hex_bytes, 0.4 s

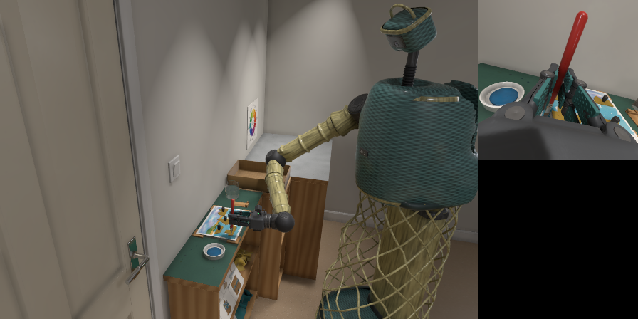R -21 825 1300, -96 8 27, 27 3 96, 12. Camera 944, 0 38 92, 100 -1 0

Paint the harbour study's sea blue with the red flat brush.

8688467F67FF800800FFE
